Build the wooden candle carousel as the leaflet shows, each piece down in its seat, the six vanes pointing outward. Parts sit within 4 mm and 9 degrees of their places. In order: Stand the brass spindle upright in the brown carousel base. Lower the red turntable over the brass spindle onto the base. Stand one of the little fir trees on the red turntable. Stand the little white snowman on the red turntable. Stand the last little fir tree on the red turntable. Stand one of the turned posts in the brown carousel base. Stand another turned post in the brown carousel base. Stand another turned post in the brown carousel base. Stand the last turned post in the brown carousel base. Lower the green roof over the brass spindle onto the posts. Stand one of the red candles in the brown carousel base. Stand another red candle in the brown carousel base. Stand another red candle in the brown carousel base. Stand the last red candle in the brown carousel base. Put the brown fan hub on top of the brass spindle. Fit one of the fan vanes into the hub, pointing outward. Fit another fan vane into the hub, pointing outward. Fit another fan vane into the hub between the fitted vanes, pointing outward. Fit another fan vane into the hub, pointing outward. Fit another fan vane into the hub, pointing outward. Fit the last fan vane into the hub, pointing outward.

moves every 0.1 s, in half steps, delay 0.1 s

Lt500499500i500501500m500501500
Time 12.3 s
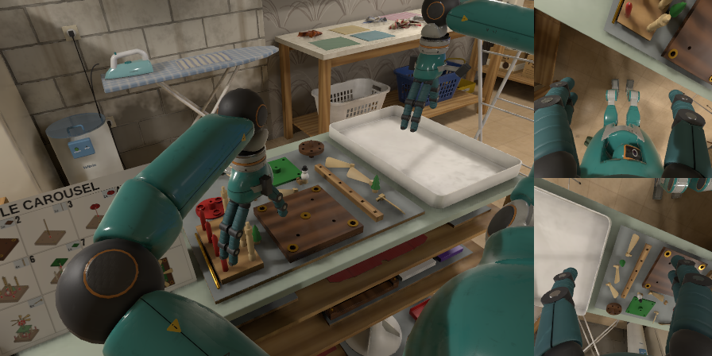C533 R585592455500600499434500425126t500425646i512574647m488574647e639553407 L484607375500600499565500576126t500575645i512426647m488426647e457562307

L496504500504510502500t500491500i500509500m500509500
L492512502508526504500t500488500i500512500m500512500
L482522504512544508500t500489500i500511500m500511500
L474532506518558514500t500491500i500511500m500511500
L466542509520568520500t500493500i500511500m500511500
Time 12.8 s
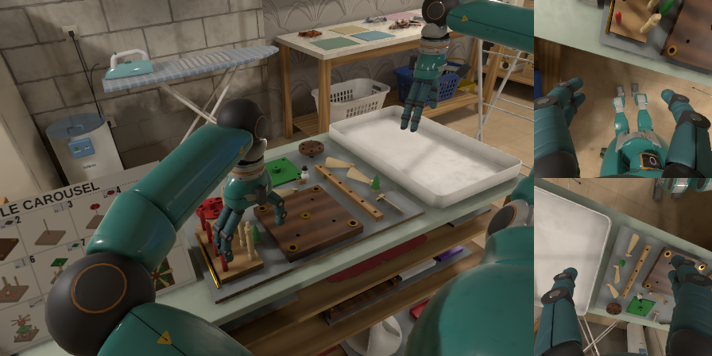C533 R585592455500600499434500425126t500425646i512574647m488574647e639553407 L481611376496600507582499558107t500563646i512438647m488438647e455565305

L458550511518574524500t500494500i500511500m500511500
L454554511516576528500t500494500i500511500m500511500e471534464
L454556513516574530500t500494500i500511500m500511500e473532460
L454558513517574534500t500493500i500511500m500511500
L454560513515572538500t500492500i500511500m500511500
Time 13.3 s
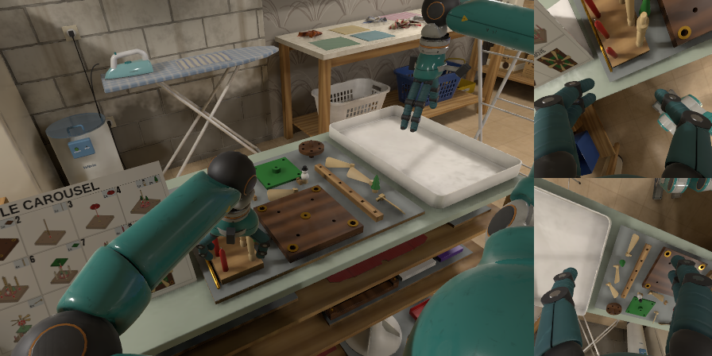C533 R585592455500600499434500425126t500425646i512574647m488574647e639553407 L469625379485594530598518493082t500553646i512455647m488455647e447574296

L458558513511570542500t500491500i500512500m500512500
L462556513509568544500t500491500i500510500m500510500
L470552510509564546500t500491500i500505500m500505500
L478544510509558544500t500491500i500504500m500504500e490522474
L486534508505544536500t500497500i500502500m500502500e494512484
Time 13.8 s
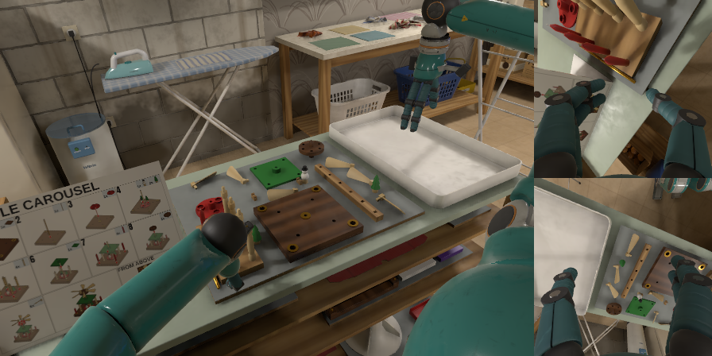C533 R585592455500600499434500425126t500425646i512574647m488574647e639554407 L459640383475582551561554442056t500541646i512468647m488468647e442585287

L494522504502530528500t500494499i500507499m500507499
L498512502502518516500i500501500m500501500
Lt500494500
L498502500t500493499i500503499m500503499
Lt500498500i500498500m500498500
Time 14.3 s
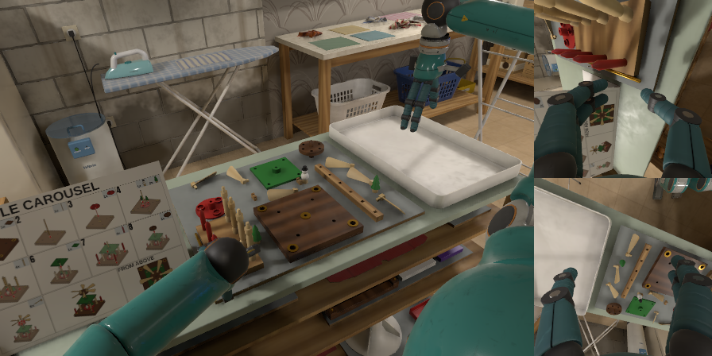C533 R585592455500600499434500425126t500425646i512574647m488574647e639553407 L457644384472577558538564433045t500533645i512471647m488471647e441587285

hold
hold
L496516506i500499500m500499500
L492532514
L492540518
L492538520498500500500
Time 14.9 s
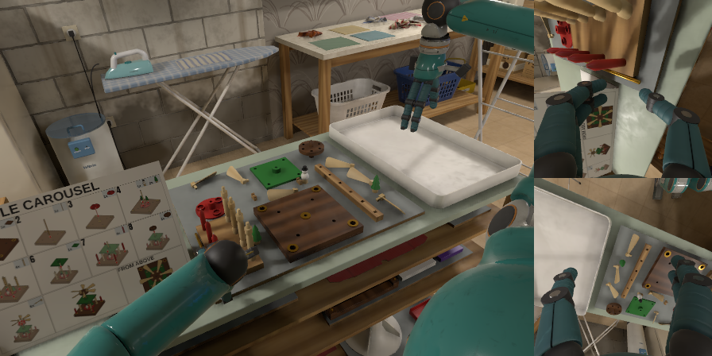C533 R585592455500600499434500425126t500425646i512574647m488574647e639553407 L456648386472577558538564433045t500531645i512470647m488470647e440589286

L488522524
L486506530
L485500532
L485500534
L485500534
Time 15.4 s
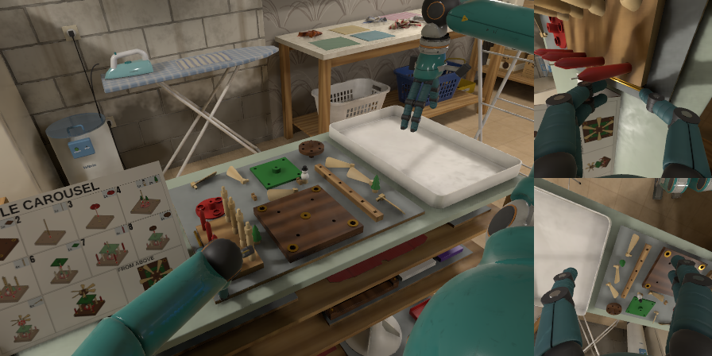C533 R585592455500600500434500425126t500425646i512574647m488574647e639553407 L453653392472577557538563433045t500532645i512470647m488470647e441593292

L485500534
L485500532
L485500532
L485500534
L485500534t500500501
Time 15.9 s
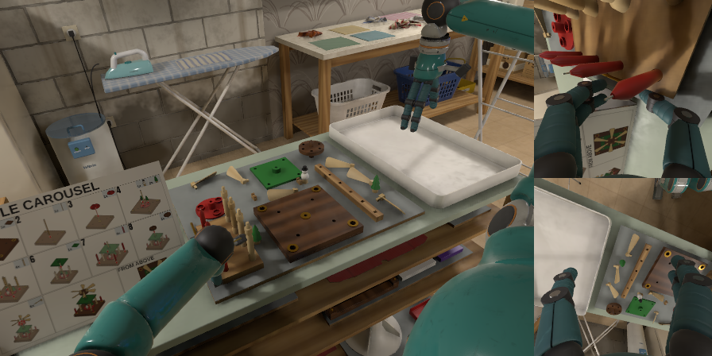C533 R585592455500600499434500425126t500425646i512574647m488574647e639553407 L449653401472577557538563433045t500532645i512470647m488470647e443594299

L485500532e508500522
L485500532e510498526
L485500534
L483500534
L485500534
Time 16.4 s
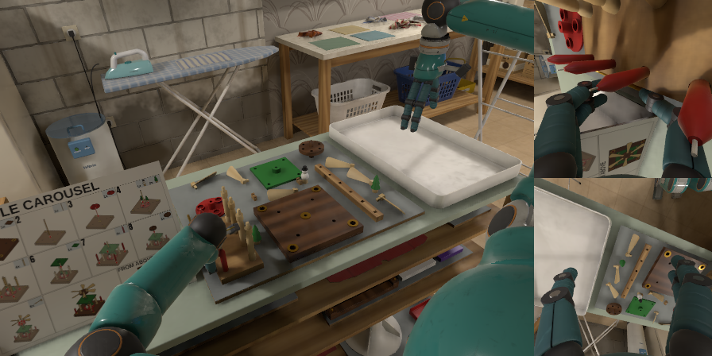C533 R585592455500600499434500425126t500425646i512574647m488574647e639553407 L445653410472577557538563433045t500532646i512470647m488470647e445594306

L485500532
L485500532t500500499
L485500534
L485500534
L484498530
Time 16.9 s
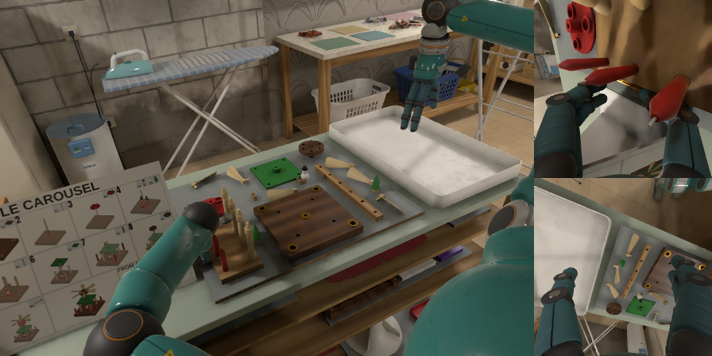C533 R585592455500600500434500425126t500425646i512574647m488574647e639553407 L440653419472578557538563432045t500532646i512470647m488470647e449596313

L490488520
L496478508
L502464494
L506454486
L506452488
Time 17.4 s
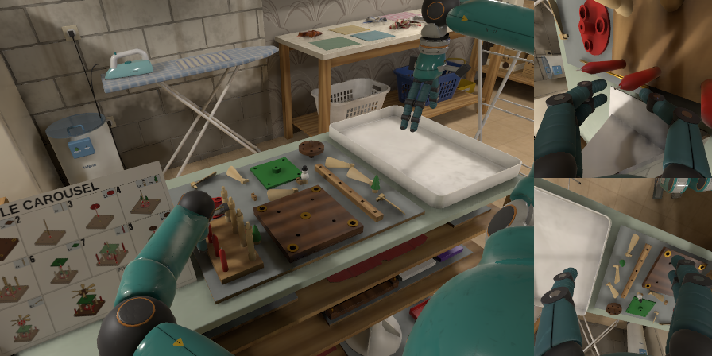C533 R585592455500600499434500425126t500425646i512574647m488574647e639553407 L438649424473577557538563433045t500532645i512470647m488470647e450595316

L504456494
L502474498
hold
hold
hold
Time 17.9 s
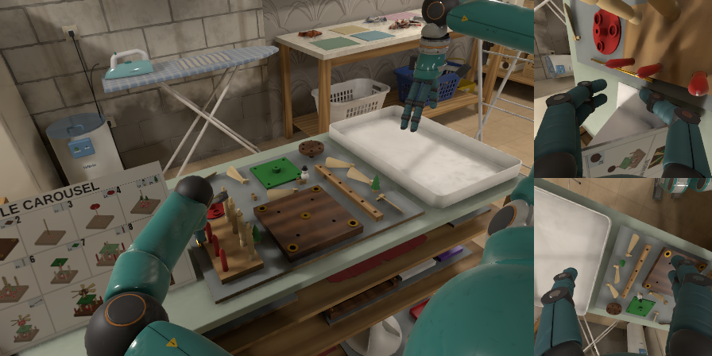C533 R585592455500600499434500425126t500425646i512574647m488574647e639553407 L439639422472577557538563433045t500532645i512470647m488470647e450590314

L510486490500502502500
L522470476500506504500
L529460452500510506500
L533460431500514508500
L527472414502516508500
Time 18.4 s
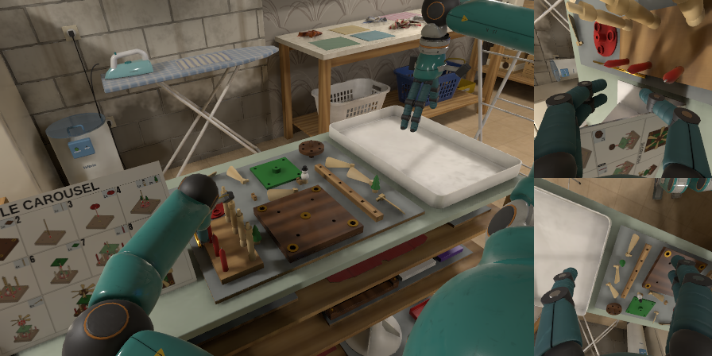C533 R585592455500600499434500425126t500425646i512574647m488574647e639553407 L444633414473576559532565431045t500532645i512470647m488470647e448586308

L522488402500514506500
L520502398500506502500e478486406
L518510400498494496500e487484416
L519514410498486492500
L517514424498482490500
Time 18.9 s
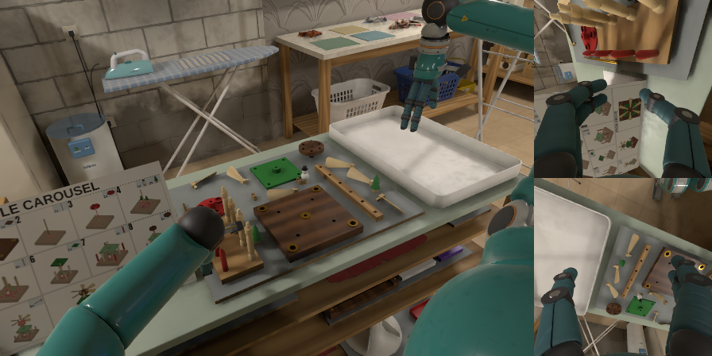C533 R585592455500600499434500425126t500425646i512574647m488574647e639554407 L450631391474575561526566430045t500532645i512470647m488470647e442582285

L509516442498484490500
L503512460498490494500
L502508480
hold
hold
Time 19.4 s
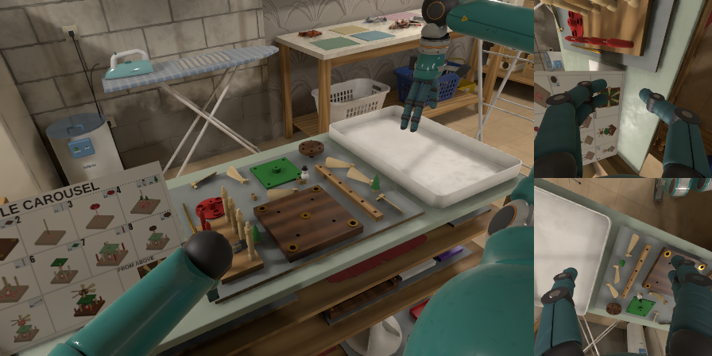C533 R585592455500600499434500425126t500425646i512574647m488574647e639553407 L452634377471577557538564433045t500532645i512470647m488470647e441582275

hold
B504499503
B515498513
B531497527
B544496539
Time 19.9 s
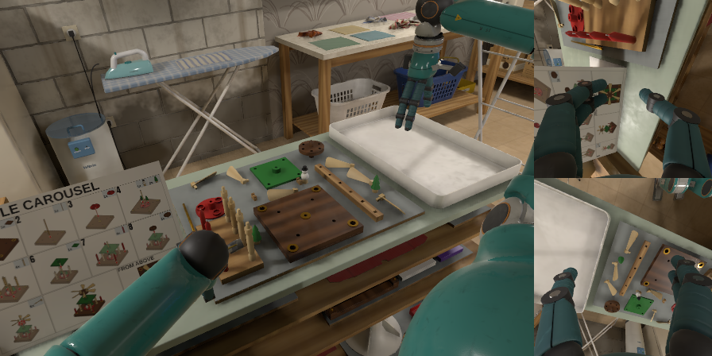C533 R579591457500600500436500423126t500425646i512574647m488574647e635553410 L449633376470577557539564434045t500532645i512470647m488470647e440582275

B552495545
B553494546
B548495541
B537496532
B522498520
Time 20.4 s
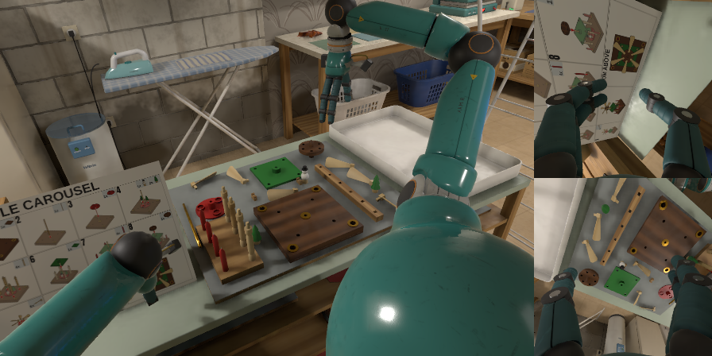C533 R537592475501600499448500414126t500425646i512574647m488574647e599553437 L420634375462577551549564440045t500532645i512470647m488470647e427582272

hold
hold
hold
hold
hold
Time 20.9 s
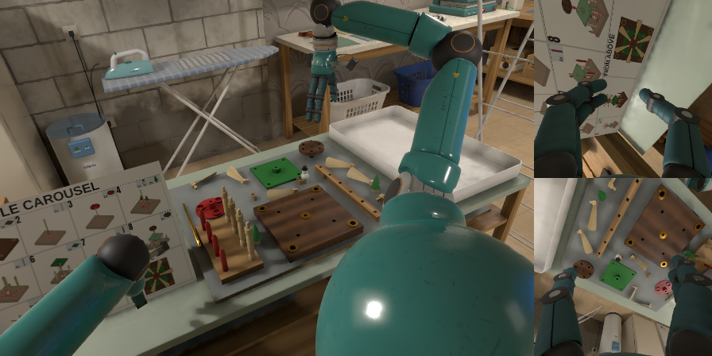C533 R528592476500600500451500413126t500425646i512574647m488574647e590553441 L415634373460577550551564442045t500532645i512470647m488470647e425582271

hold
hold
hold
hold
hold
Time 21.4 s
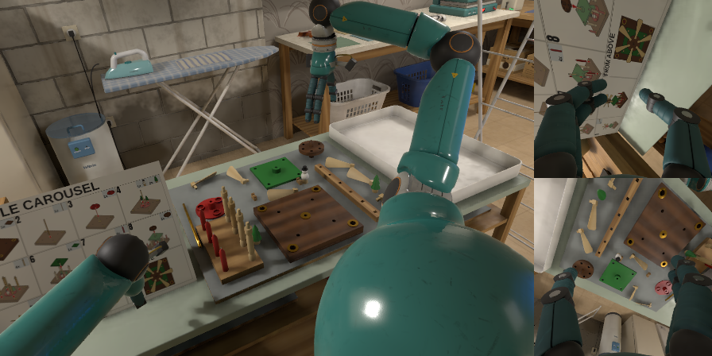C533 R528592477500600500451500413126t500425646i512574647m488574647e590553441 L415634373460577550551564442045t500532645i512470647m488470647e425582271

hold
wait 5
R484514500492504510500t500502500i500498500m500498500
R466528501484510520500t500511500i500489500m500489500
R444542505476516530500t500512500i500488500m500488500
R424550509471520536500t500511499i500489499m500489499
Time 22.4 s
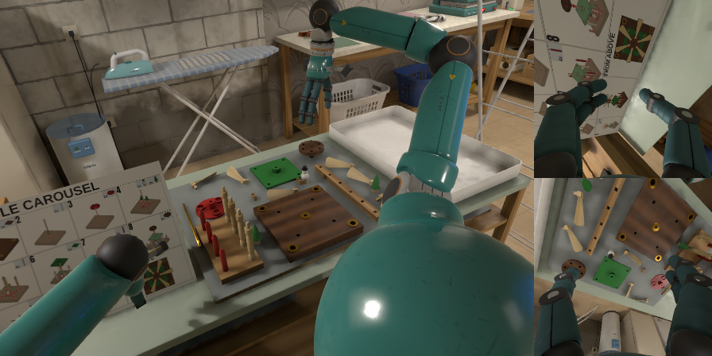C533 R524595476493600494449491415125t500428646i512570647m488570647e591556444 L415634373460577550551564442045t500532645i512470647m488470647e425582271

R406554510467520539500t500508499i500490499m500490499
R396552510469520535500t500506500i500489500m500489500
R396548506474518526500t500506500i500488500m500488500e465590565
R402542502478518520500t500506500i500487499m500487499e453622573
R398540494482516514500t500507500i500488495m500488495e437634565
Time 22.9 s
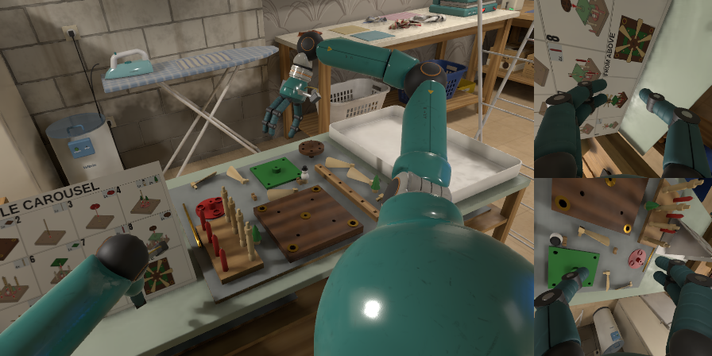C533 R498609477461588471443453433092t500443646i512552647m488552647e585574458 L415634373460577550551564442045t500532645i512470647m488470647e425582271

R390540486486514508500t500508500i500488489m500488489e417612547
R384542476490514500500t500508500i500487485m500487485e402580530
R387542470494514494500t500509497i500489489m500489489
R391542464498512490500t500509493i500490494m500490494
R393544460502512486500t500510489i500490498m500490498
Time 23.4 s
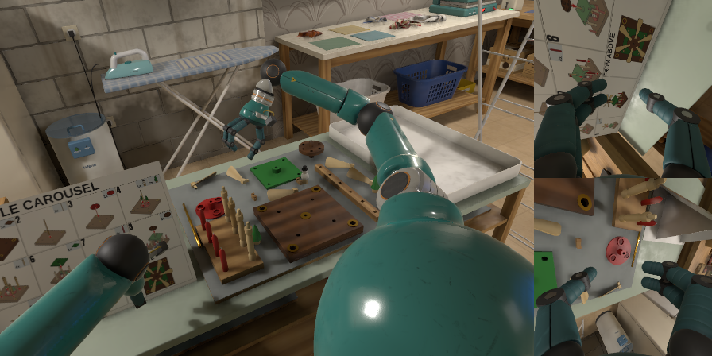C533 R465621470454583467436444448058t500456644i512530632m488530632e561601470 L414634373460577550551564442045t500532645i512470647m488470647e425582271

R395548454506512480500t500512486i500487499m500487499
R397552450508514474500t500511490i500495500m500495500
R403560448514514470500t500508495i500495500m500495500
R411568445519514464500t500506499i500497500m500497500
R427572449523514462500t500505500
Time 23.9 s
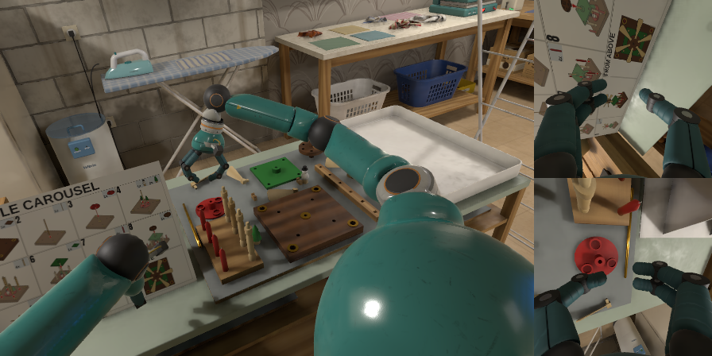C533 R438636457472594479419466453031t500471630i512519631m488519631e528606464 L415634373460577550551564442045t500532645i512470647m488470647e425582271

R445574459523514462500t500508500
R470566472521512468500
R488548484518508476500t500506500
R498528494512504488500t500500499
R500512500504502496500t500502498i500497499m500497499
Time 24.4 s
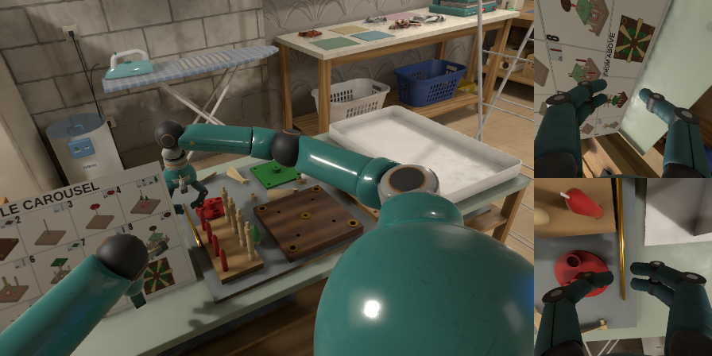C533 R429652449500600499409500458020t500480630i512517631m488517631e503606449 L414634373460577550551564442045t500532645i512470647m488470647e425582271

Rt500500499i500499500m500499500
Rt500504499i500497499m500497499
Rt500502501i500501500m500501500
R500508498
R498522498
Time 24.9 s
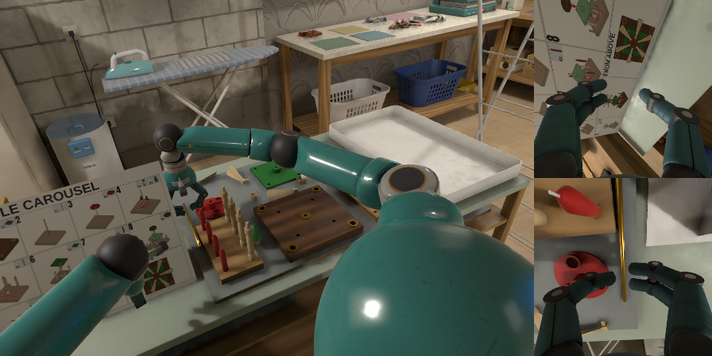C533 R429653449500600500409501459016t500482629i512515630m488515630e502606448 L415634373460577550551564442045t500532645i512470647m488470647e425582271

R498530500
R500528500500498500500
R500524500
R500524500
R500518500
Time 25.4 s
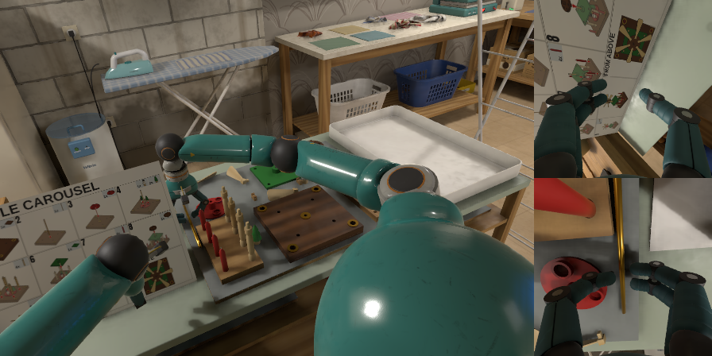C533 R428660449501600500409501458017t500482629i512516630m488516630e502610448 L415634373460577550551564442045t500532645i512470647m488470647e425582271

hold
hold
Rt500505500i500495500m500495500
hold
hold
Rt500504500i500495500m500495500
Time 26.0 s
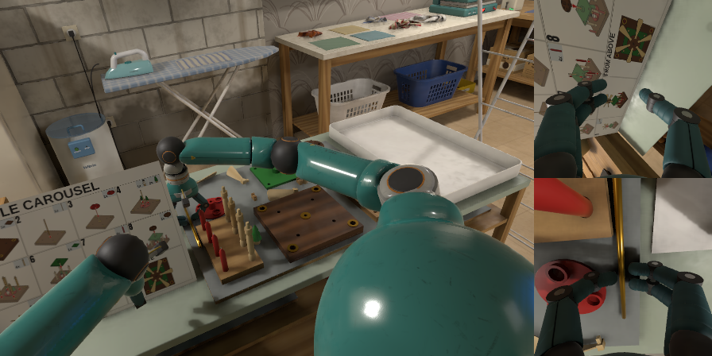C533 R428662449501600500409501458011t500486629i512513630m488513630e503611448 L415634373460577550551564442045t500532645i512470647m488470647e425582271

Ri500495500m500495500
Rt500503500
Rt500499500i500495500m500495500
Rt500500499i500499500m500499500
Rt500506495i500495497m500496497
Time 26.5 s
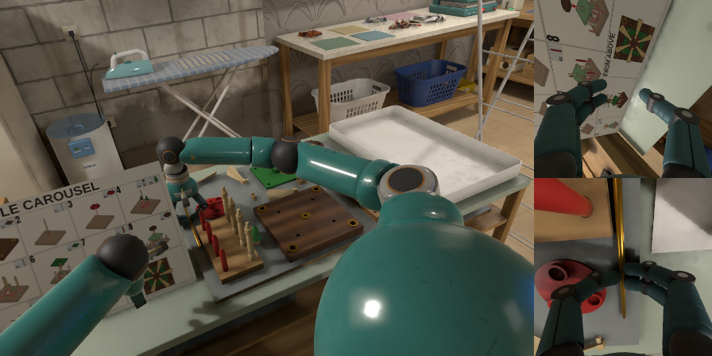C533 R428661449500600500409500458003t500489630i512508631m488508631e503611448 L415634373460577550551564442045t500532645i512470647m488470647e425582271

Rt500513491i500493494m500493494
Rt500515490i500490493m500490493
hold
Rt500515489i500488493m500488493
hold
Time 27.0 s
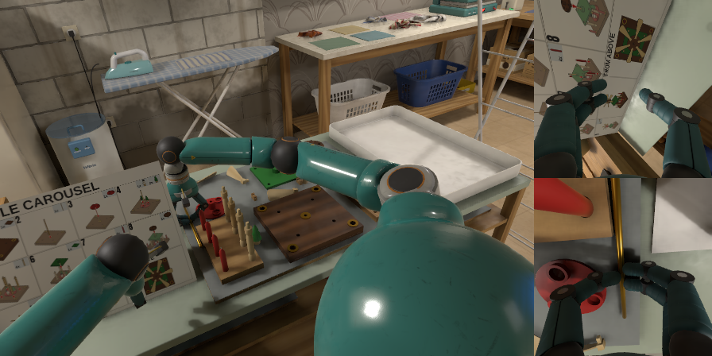C533 R428661449500600500409501458002t500489630i512508630m488508630e503611448 L415634373460577550551564442045t500532645i512470647m488470647e425582271

hold
Rt500516489
hold
hold
R500484500
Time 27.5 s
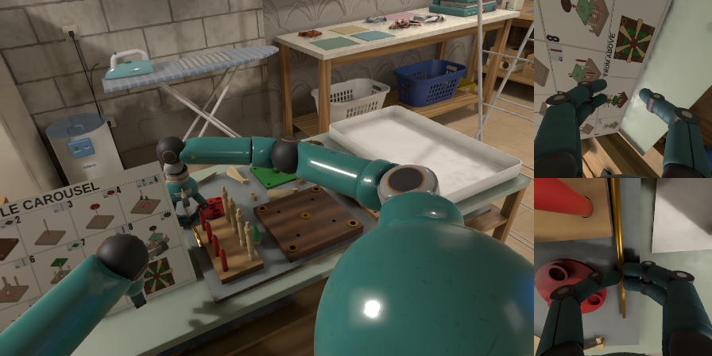C533 R428661449500600500409500458002t500489630i512507630m488507630e503611448 L415634373460577550551564442045t500532645i512470647m488470647e425582271

R500470500
R500460500t500517486i500491495m500491495
R502460500t500509494i500493497m500493497
R500454504496502502500
R500462508492504504500
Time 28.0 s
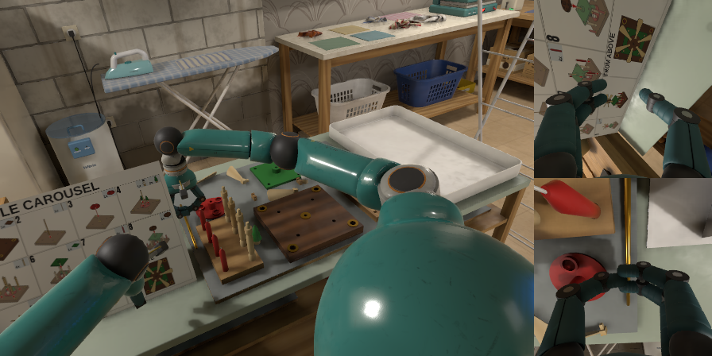C533 R428654449500600500409500458000t500497626i512501626m488501626e502607448 L415634373460577550551564442045t500532645i512470647m488470647e425582271

R500480506t500510494i500492497m500492497
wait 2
R500500500t500506496i500496498m500496498
Rt500502498i500500501m500499500
Rt500499500i500502501m500502501
Rt500498501i500503502m500503502
Rt500499500
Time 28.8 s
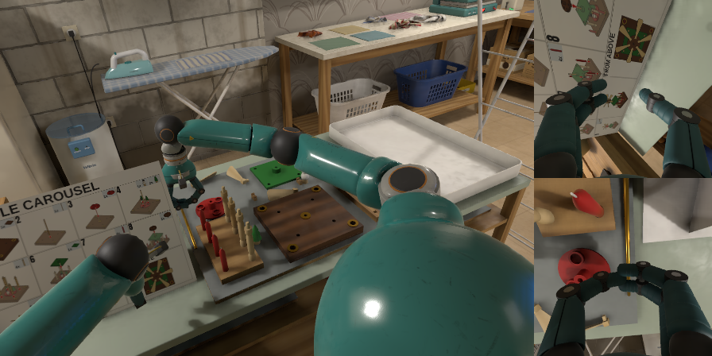C533 R428649450498600497409497460000t500495628i512502629m488502629e503604448 L415634373460577550551564442045t500532645i512470647m488470647e425582271

hold
R496508492502500500500t500497500i500504501m500504501
R490516486504500498500t500492501i500509501m500509501
R488520484504498496500t500489501i500513501m500513501
R492518488504498498500t500490500
R496512494t500494500i500507500m500507500
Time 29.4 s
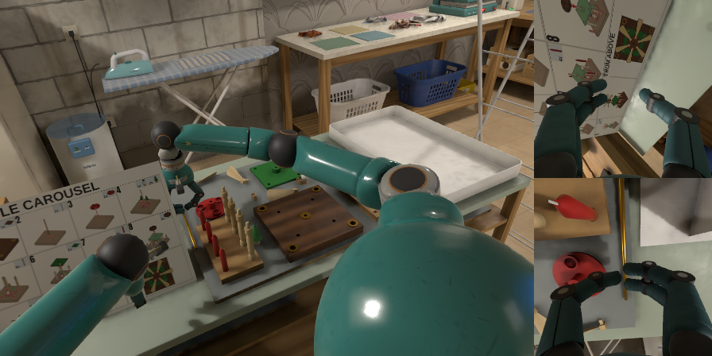C533 R427651447500600499409499459006t500487629i512510630m488510630e501605446 L415634373460577550551564442045t500532645i512470647m488470647e425582271

hold
R500500500t500500501i500501500m500501500
Rt500501500
Rt500501500
R500512500
R500524500502500498500
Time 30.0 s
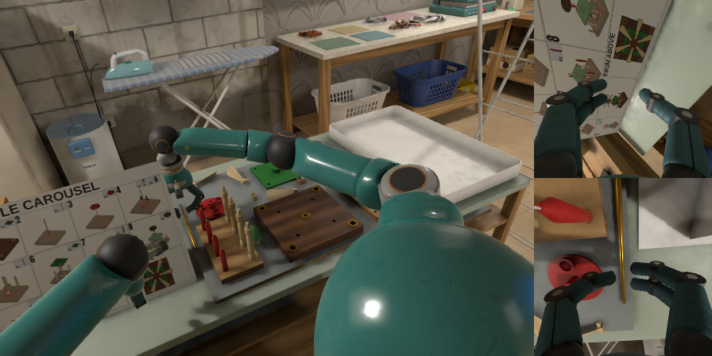C533 R426653447500600500409500459017t500483629i512517631m488517631e500606446 L415634373460577550551564442045t500532645i512470647m488470647e425582271

R500530500
R500528500
R500526500
R500524500
R500514500
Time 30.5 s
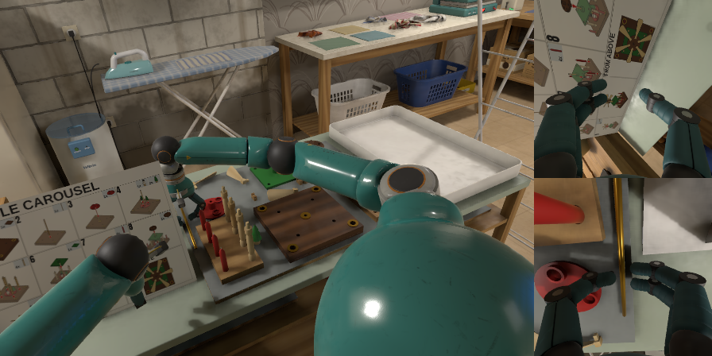C533 R426660447501600501409501459017t500483629i512517631m488517631e500609446 L415634373460577550551564442045t500532645i512470647m488470647e425582271

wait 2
Rt500503500i500497500m500497500
Rt500505500i500495500m500495500
Ri500495500m500495500
Rt500504500i500495500m500495500
Rt500503500i500495500m500495500
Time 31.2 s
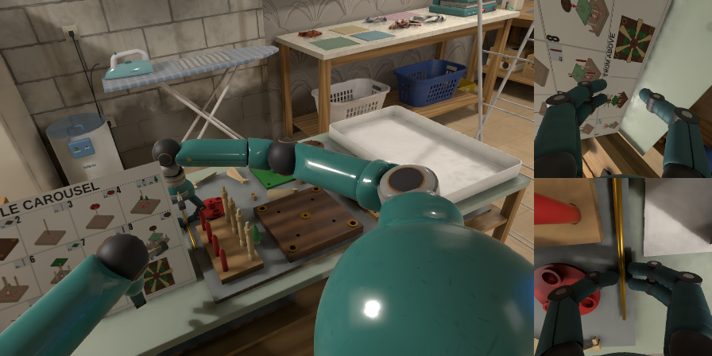C533 R426662447501600501409501459010t500486629i512513631m488513631e501610446 L415634373460577550551564442045t500532645i512470647m488470647e425582271

Rt500503500i500495500m500495500
Rt500503500i500495500m500495500
Rt500501500i500495500m500495500
Rt500504496i500496497m500497497
Rt500510492i500492494m500493494
